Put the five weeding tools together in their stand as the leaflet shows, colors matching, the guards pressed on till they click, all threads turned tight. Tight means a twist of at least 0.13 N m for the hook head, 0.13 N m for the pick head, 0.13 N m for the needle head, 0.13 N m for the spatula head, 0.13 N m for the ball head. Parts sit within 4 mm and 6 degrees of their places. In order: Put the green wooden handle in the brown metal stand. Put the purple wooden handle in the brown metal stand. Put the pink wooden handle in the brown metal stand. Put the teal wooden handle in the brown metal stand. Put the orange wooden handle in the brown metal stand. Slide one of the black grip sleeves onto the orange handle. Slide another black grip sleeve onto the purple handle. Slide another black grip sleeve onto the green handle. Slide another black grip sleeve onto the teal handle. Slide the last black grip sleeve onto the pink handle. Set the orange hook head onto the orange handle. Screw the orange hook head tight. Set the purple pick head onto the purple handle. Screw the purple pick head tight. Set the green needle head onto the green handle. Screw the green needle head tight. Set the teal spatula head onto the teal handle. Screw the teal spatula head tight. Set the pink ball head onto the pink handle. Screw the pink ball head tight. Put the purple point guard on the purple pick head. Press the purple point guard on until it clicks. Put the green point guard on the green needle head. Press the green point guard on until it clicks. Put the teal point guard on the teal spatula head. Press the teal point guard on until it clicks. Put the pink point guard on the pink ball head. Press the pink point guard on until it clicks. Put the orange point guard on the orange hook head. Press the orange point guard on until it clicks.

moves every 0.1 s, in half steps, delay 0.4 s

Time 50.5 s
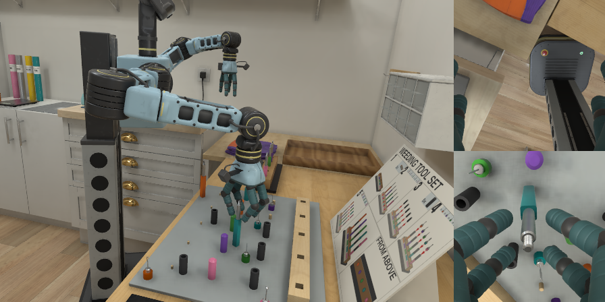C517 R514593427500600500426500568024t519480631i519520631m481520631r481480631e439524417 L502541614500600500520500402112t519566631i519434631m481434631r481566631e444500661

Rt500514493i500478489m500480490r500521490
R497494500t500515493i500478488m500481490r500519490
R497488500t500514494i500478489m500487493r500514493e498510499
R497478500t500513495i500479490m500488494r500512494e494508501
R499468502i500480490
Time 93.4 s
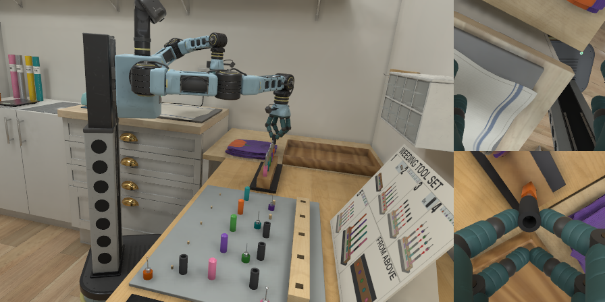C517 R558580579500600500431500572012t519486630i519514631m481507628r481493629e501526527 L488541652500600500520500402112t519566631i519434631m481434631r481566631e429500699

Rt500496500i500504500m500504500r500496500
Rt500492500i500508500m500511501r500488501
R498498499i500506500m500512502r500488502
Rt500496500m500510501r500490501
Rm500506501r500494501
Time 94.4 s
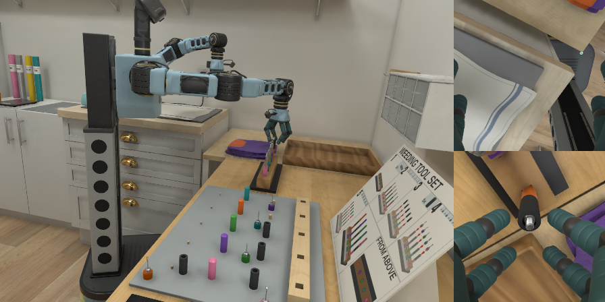C517 R558584579500600500431500572030t519477631i519523631m481520630r481480630e501527527 L488541652500600500520500402112t519566631i519434631m481434631r481566631e429500699

R497410498
R497388498
R497388498
R498402499
R498436499
hold
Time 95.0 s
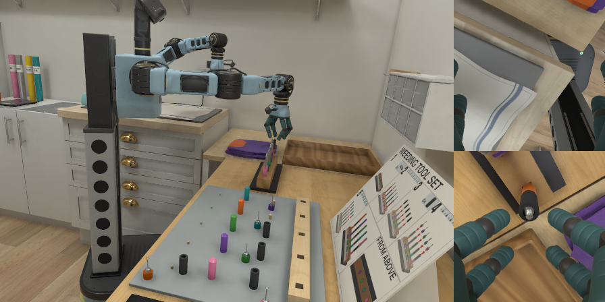C517 R558578579500600500431500572030t519477631i519523631m481523631r481478631e501525527 L488541652500600500520500402112t519566631i519434631m481434631r481566631e429500699

R497488498
hold
hold
R497498498
hold
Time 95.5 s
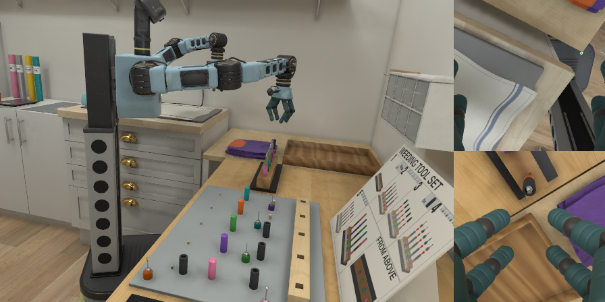C517 R558561579500600500431500572030t519477631i519523631m481523631r481478631e500517529 L488541653500600500520500402112t519566631i519434631m481434631r481566631e429500699

B503492500
B508477500
B514462500
B518453500
B519450500
B516455500
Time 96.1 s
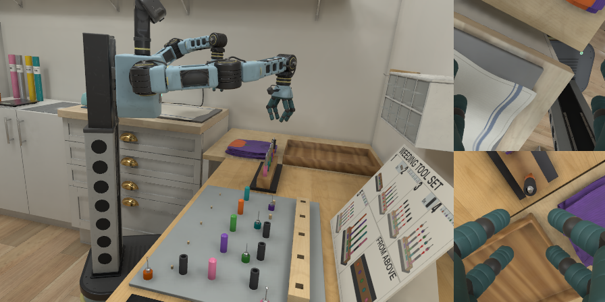C517 R558560578500600500431501572030t519477631i519523631m481523631r481478631e500517528 L488541652500600499520499402112t519566631i519434631m481434631r481566631e429500699

B512467500
B506484500
hold
hold
hold
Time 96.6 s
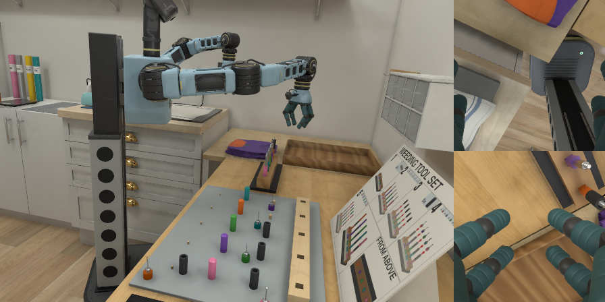C517 R572561555500600501431499572030t519477631i519523631m481523631r481478631e513517508 L503541629499600500520500402112t519566631i519434631m481434631r481566631e442500679

hold
hold
hold
hold
hold
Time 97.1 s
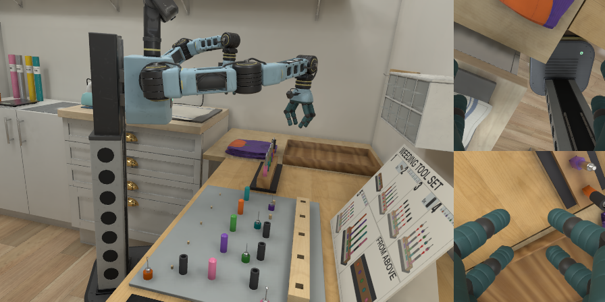C517 R572560555500600500431500572030t519477631i519523631m481523631r481478631e515517505 L503541629500600500520500402112t519566631i519434631m481434631r481566631e444500675

hold
hold
R487502466500504500500
R478504432500510500500
R466508389500516500500
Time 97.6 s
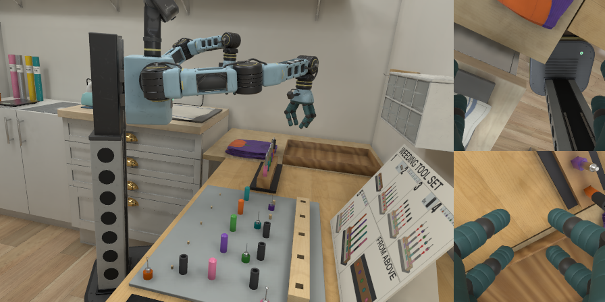C517 R573561555500600500431500572030t519477631i519523631m481523631r481478631e515517505 L503541628500600500520500402112t519566631i519434631m481434631r481566631e444500675

R457512358502520501500
R451518342502522501500e467516341
R447520334500522503500
R447524331499522502500
R447524331499524502500
R447528331499524502500
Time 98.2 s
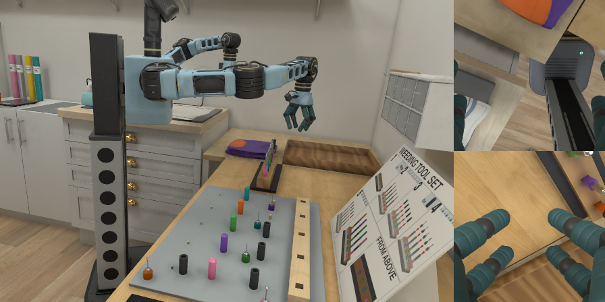C517 R569562542501600500436500577030t519477631i519523631m481523631r481478631e515519488 L503541628500600500520500402112t519566631i519434631m481434631r481566631e444500675

R446530333500524503500
R447532334500524503500
R447536334500522503500
R447538334499524502500
R446540335498522503500
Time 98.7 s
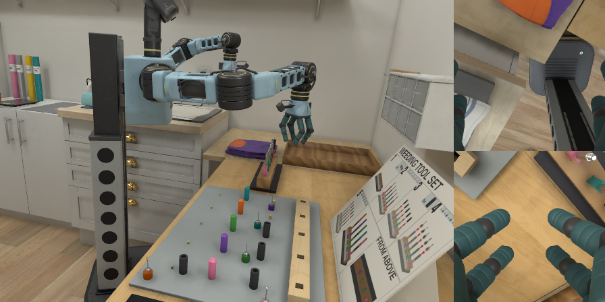C517 R560566510501600501448500585030t519477631i519523631m481523631r481478631e502523459 L503541628500600500520500402112t519566631i519434631m481434631r481566631e444500675

R448542337499524502500
R448542339499522502500
R448546339497522500500
R448548339497522500500
R447550341497522500500
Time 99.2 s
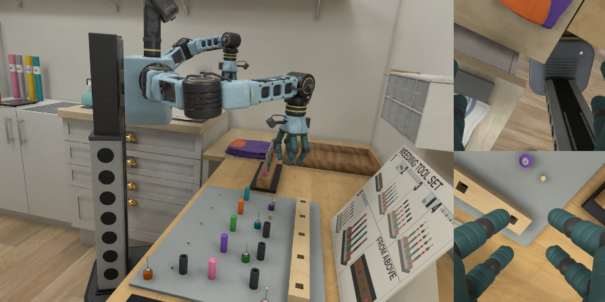C517 R550574477501600501462499592030t519477631i519523631m481523631r481478631e483526440 L503541628500600500520500402112t519566631i519434631m481434631r481566631e444500675

R449552342497524500500
R449554345497522500500
R451554349498522499500
R456548367498518499500
R462540389498516499500
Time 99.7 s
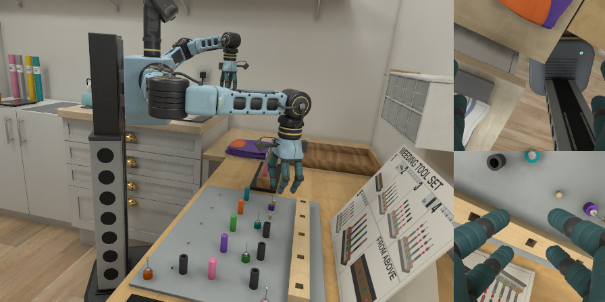C517 R540583446500600501476499597030t519477631i519523631m481523631r481478631e465526433 L503541628500600500520500402112t519566631i519434631m481434631r481566631e444500675

R473526424498512499500
R484516454
R491508479
R496502492
hold
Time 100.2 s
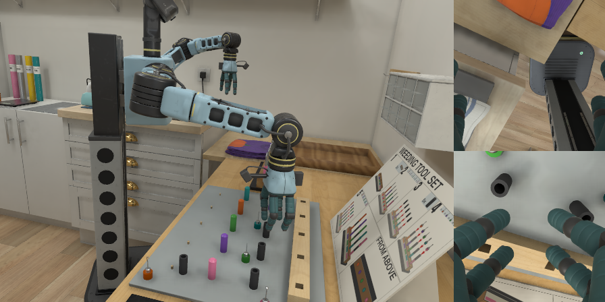C517 R532593418500600501490499599030t519477631i519523631m481523631r481478631e457524431 L503541628500600500520500402112t519566631i519434631m481434631r481566631e444500675

hold
hold
hold
hold
R499498504
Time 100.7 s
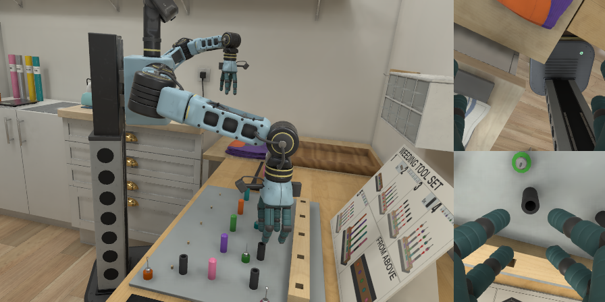C517 R530596412500600500493500600030t519477631i519523631m481523631r481478631e457524431 L503541628500600500520500402112t519566631i519434631m481434631r481566631e444500675

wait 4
R499514502
R499532502
R497544500
R497544500t500505500i500495500m500495500r500505500
R497534500t500510500
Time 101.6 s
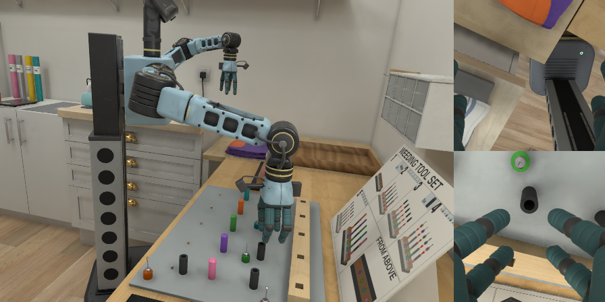C517 R530596412500600500493500600030t519477631i519523631m481523631r481478631e457524431 L503541628500600500520500402112t519566631i519434631m481434631r481566631e444500675

R497522500t500504500i500495500m500495500r500506500
Rt500504500i500495500m500495500r500506500
R499504502t499500500i500499500m500499500r500501500
Rt500504499i500494498m500494498r500505498
Rt500508498i500488496m500489496r500511496
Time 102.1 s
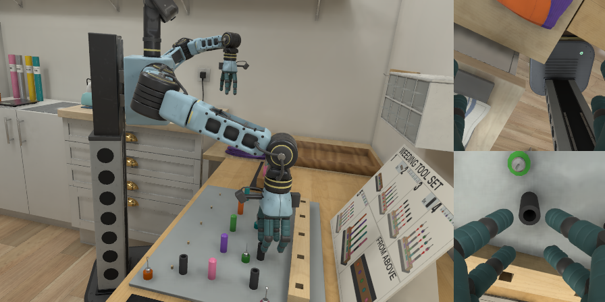C517 R530603412500600501493500600022t519482631i519520631m481520631r481481631e459525431 L503541628500600500520500402112t519566631i519434631m481434631r481566631e444500675

R499494502t500511496i500484493m500484493r500516493
R496488502i500485494m500488495
R496476502r500507497
R497466500t500509497i500487495m500495498r500504498
R499458502t500508497m500496499r500504499
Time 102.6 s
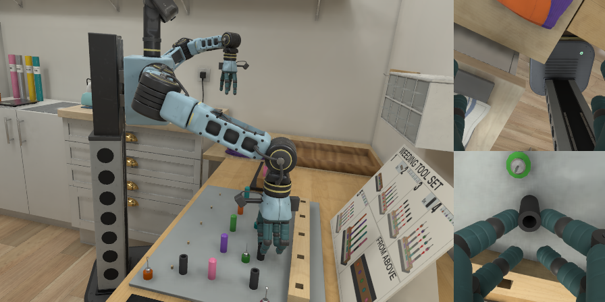C517 R530605412500600500493500600013t519486630i519515631m481512630r481488630e460526432 L503541628500600500520500402112t519566631i519434631m481434631r481566631e444500675

R499458502i500488496m500497499r500503499
R499468502t500507498i500489496m500497499
R497480500m500498499r500502499
Rt500506498i500490496
Ri500491497m500499500r500501500
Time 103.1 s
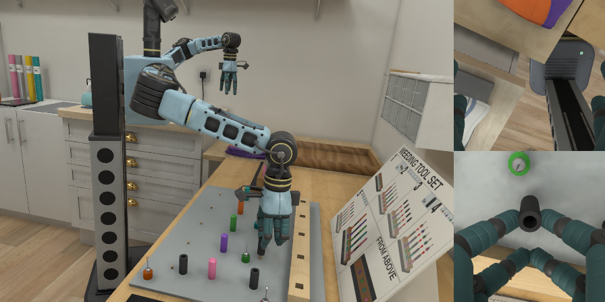C517 R530600412500600500493500600012t518487630i519514630m481507628r481494628e458525431 L503541628500600500520500402112t519566631i519434631m481434631r481566631e444500675

Rt500505498i500492497m500500501r500500501
Rm500501500
R500496507t500504499i500493498m500501500r500499500
R504486532i500494498m500502500r500499500
R509472566t500503499r500498500
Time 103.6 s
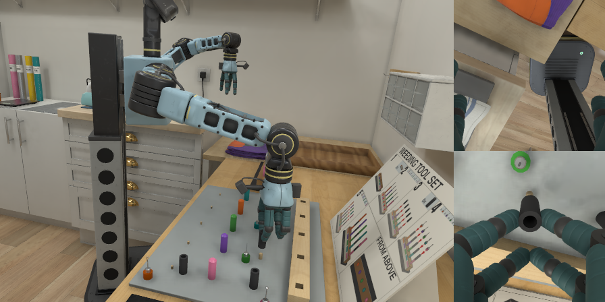C517 R530596412500600500493500600012t518487631i519515631m481507628r481493628e457524431 L503541628500600500520500402112t519566631i519434631m481434631r481566631e444500675

R516456605m500501501
R520444633m500501501
R523440652t500504499m500499500
R523438662i500493498r500501500
R525440666
R526442669502500501500
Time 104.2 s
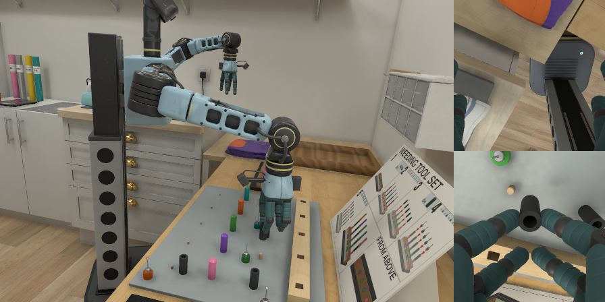C517 R531593419500600500493500600013t518486631i519515631m481510629r481491629e457524431 L503541628500600500520500402112t519566631i519434631m481434631r481566631e444500675

R526444669
R526444669i500495498m500502500r500498500
R526446669t500503499i500496499m500502501r500498501
R525450671i500497499m500503501r500497501e608510546
R526454672i500496499m500501501r500499501e612504556
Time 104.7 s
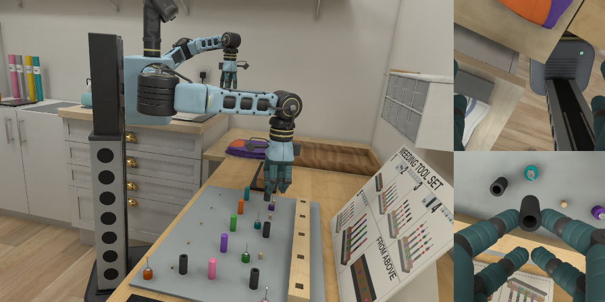C517 R537582450501600500493500600013t518486631i519515631m481509629r481492629e462524432 L503541628500600500520500402112t519566631i519434631m481434631r481566631e444500675

R526456672r500499500
R526464672
R526474672
R527484675
R527492675e598496617
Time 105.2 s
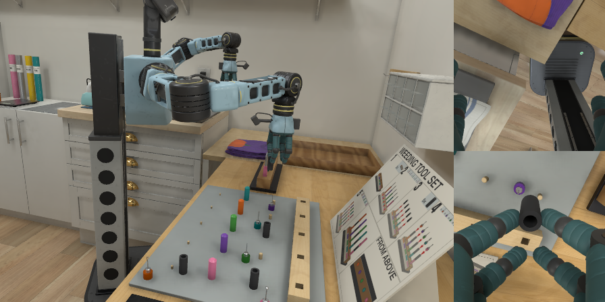C517 R542572483500600500493500600013t518486631i519516631m481511630r481490630e480527439 L503541628500600500520500402112t519566631i519434631m481434631r481566631e444500675

R526496676
R527498675
R525498674
R526500669
R523500650
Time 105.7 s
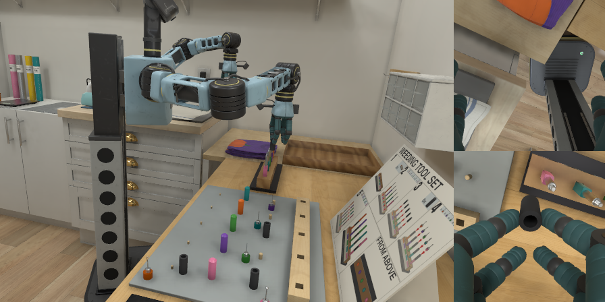C517 R548567517499600500493500600013t518486631i519516631m481511630r481489630e502527458 L503541628500600500520500402112t519566631i519434631m481434631r481566631e444500675

R517500623
R512500585
R507500552
hold
hold
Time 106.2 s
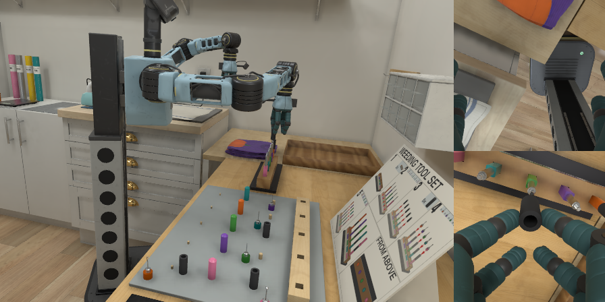C517 R553567550499600499493501600013t518486631i519516631m481511630r481489630e514526486 L503541628500600500520500402112t519566631i519434631m481434631r481566631e444500675

hold
hold
hold
hold
R498500496
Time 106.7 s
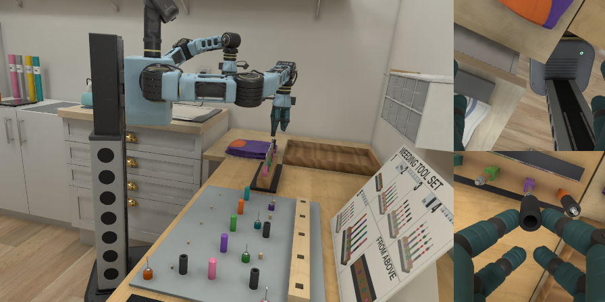C517 R555567562500600500493500600013t518486631i519516631m481511630r481489630e516525497 L503541628500600500520500402112t519566631i519434631m481434631r481566631e444500675

R499500494
hold
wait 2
R500510497
R500522497
R500530497
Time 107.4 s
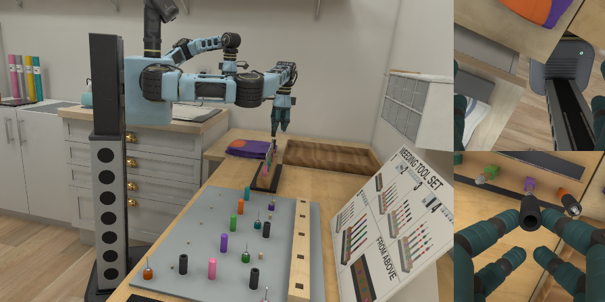C517 R555567561500600500493500600013t518486631i519516631m481511630r481489630e516525497 L503541628500600500520500402112t519566631i519434631m481434631r481566631e444500675

R500530497e502506501
R498528499
R497524498
R497522498
R497518498
R500514497
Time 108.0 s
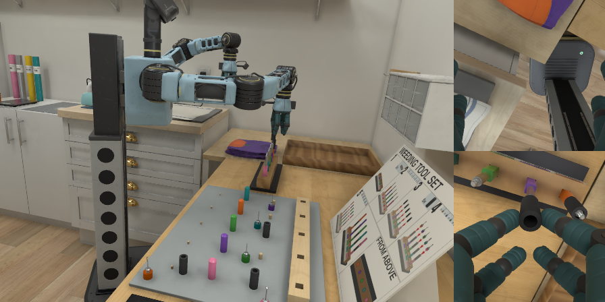C517 R556572561500600500493500600013t518486631i519516631m481511630r481489630e516527496 L503541628500600500520500402112t519566631i519434631m481434631r481566631e444500675

hold
hold
hold
hold
R498512499
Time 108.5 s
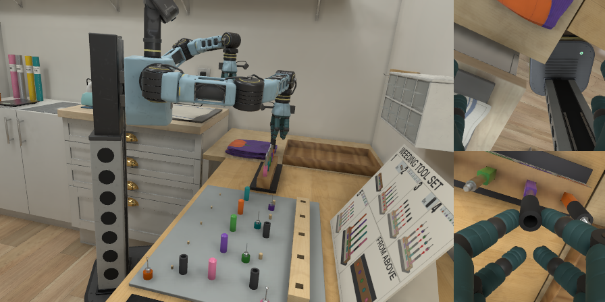C517 R555576561500600500493500600013t518486631i519516631m481511630r481489630e516528496 L503541628500600500520500402112t519566631i519434631m481434631r481566631e444500675

R498526499
R498538499
R497540498
R497534498
R497526498t500502499i500497499
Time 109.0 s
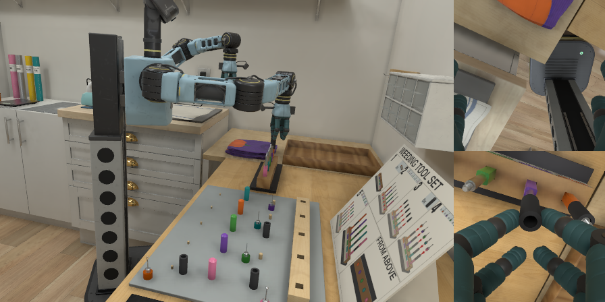C517 R556577561500600500493500600013t518486631i519516631m481511630r481489630e516529496 L503541628500600500520500402112t519566631i519434631m481434631r481566631e444500675

Rt500501500i500499500
Rt500499500i500501500m500501500r500499500
R498500499t500497500i500503500m500504500r500496500
Rt500495500i500505500m500506500r500494500
Rt500492500i500508500m500510501r500491501
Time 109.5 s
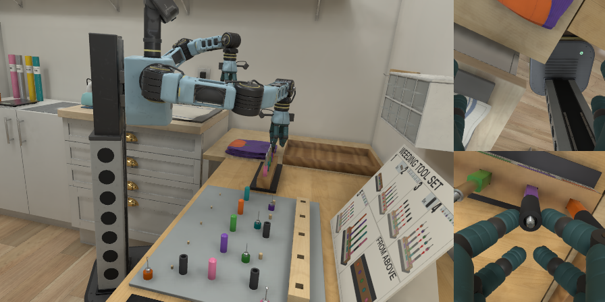C517 R555584561500600500493500600013t518486631i519516631m481511630r481489630e515532496 L503541628500600500520500402112t519566631i519434631m481434631r481566631e444500675

Ri500505500r500492501
Rr500494501
Rr500496501
Rm500502500
hold
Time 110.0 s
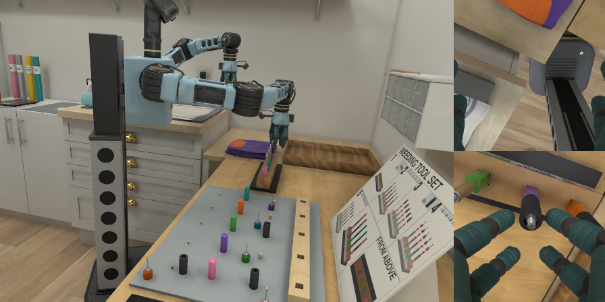C517 R555584561500600500493500600027t518479631i519522632m481518631r481482630e515532496 L503541628500600500520500402112t519566631i519434631m481434631r481566631e444500675

R500492497
R498466496
R497438488
R490420453
R482420413
R476438372500502500500e480480387
R470458347499502502500e466486367
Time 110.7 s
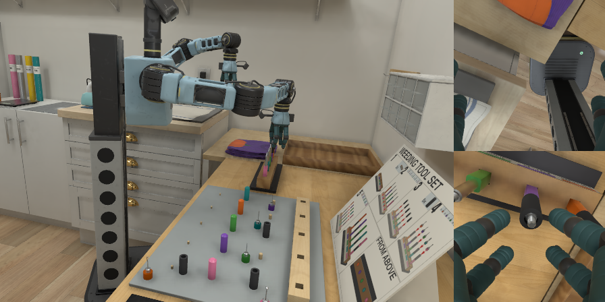C517 R556583561500600500493500600030t518477631i519524632m481523631r481477631e515532495 L503541628500600500520500402112t519566631i519434631m481434631r481566631e444500675

R469476335e452494362
R467484331499502502500e437498361
R465490329e427496369
R465496329498502503500
R465504329498502503500
